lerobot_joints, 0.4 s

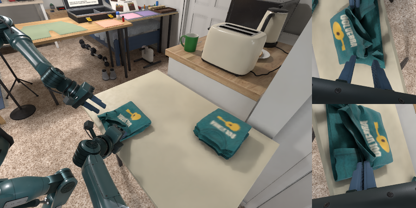R joints 71 48 -95 131 -164 60 5, 457 -75 28, 73 38 -57, 64 -6 77, 3. L joints 113 45 -122 130 -127 44 -22, 443 83 67, 52 -39 -76, -62 44 -65, 35. Torso joints 262. Base. Camera 287 -451 553, 50 55 -67, 75 -66 3
{"right_j1.pos": 71.3, "right_j2.pos": 48.5, "right_j3.pos": -94.7, "right_j4.pos": 131.3, "right_j5.pos": -164.1, "right_j6.pos": 60.0, "right_j7.pos": 4.7, "right_grip.pos": 3, "left_j1.pos": 113.1, "left_j2.pos": 44.6, "left_j3.pos": -122.2, "left_j4.pos": 129.9, "left_j5.pos": -126.6, "left_j6.pos": 43.6, "left_j7.pos": -22.2, "left_grip.pos": 31, "t1.pos": 261.7, "forward.pos": 0.0, "left.pos": 0.0, "turn_left.pos": 0.0}

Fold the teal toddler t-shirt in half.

{"right_j1.pos": 71.5, "right_j2.pos": 48.5, "right_j3.pos": -94.6, "right_j4.pos": 131.4, "right_j5.pos": -164.0, "right_j6.pos": 60.1, "right_j7.pos": 4.7, "right_grip.pos": 2, "left_j1.pos": 121.9, "left_j2.pos": 36.3, "left_j3.pos": -125.3, "left_j4.pos": 126.3, "left_j5.pos": -108.3, "left_j6.pos": 47.5, "left_j7.pos": -39.8, "left_grip.pos": 31, "t1.pos": 260.5, "forward.pos": 0.2, "left.pos": 0.0, "turn_left.pos": 0.0}
